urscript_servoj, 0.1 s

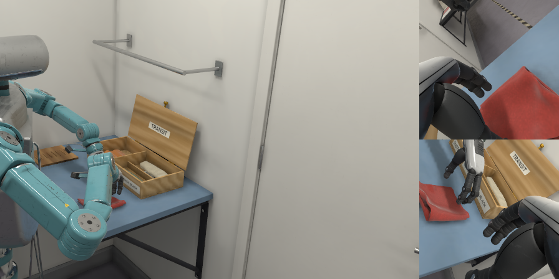R joints 59 45 -67 133 52 -59 20, 380 -43 943, 8 14 -99, 46 87 16, 52, tips 15 13 124, 21 80 125, 4 80 125. L joints 48 68 -68 127 66 -40 -7, 372 178 861, 4 -7 -100, -46 88 -8, 83, tips 15 3 124, 21 -95 126, 4 -95 126. Torso joints 303. Base. Camera 191 -1362 1675, 34 87 -36, 94 -33 9
servoj([1.0232, 0.7773, -1.1617, 2.3165, 0.9011, -1.0384, 0.3437]) # right
rq_move(117) # right
set_thumb([0.015, 0.013, 0.124]) # right
set_index([0.021, 0.080, 0.125]) # right
set_middle([0.004, 0.080, 0.125]) # right
servoj([0.8322, 1.1803, -1.1836, 2.2178, 1.1448, -0.6985, -0.1174]) # left
rq_move(35) # left
set_thumb([0.015, 0.003, 0.124]) # left
set_index([0.021, -0.095, 0.126]) # left
set_middle([0.004, -0.095, 0.126]) # left
set_torso([0.303])
set_base([0.000, 0.000, 0.0000])

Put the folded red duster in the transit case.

servoj([1.0064, 0.8138, -1.1342, 2.3410, 0.8566, -1.0599, 0.4193]) # right
servoj([0.8320, 1.1470, -1.1882, 2.2211, 1.0908, -0.7437, -0.0699]) # left
set_thumb([0.015, 0.002, 0.125]) # left
set_index([0.021, -0.096, 0.126]) # left
set_base([0.000, 0.000, -0.0002])
